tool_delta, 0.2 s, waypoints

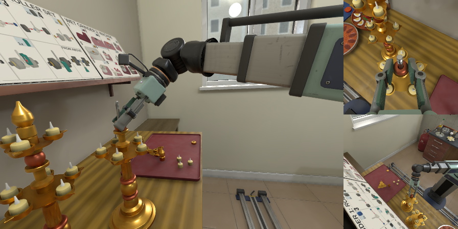R -136 107 373, -67 67 -31, -42 0 91, 29. Camera 403, -1 25 97, 100 6 0

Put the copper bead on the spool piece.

R499500500500500500515
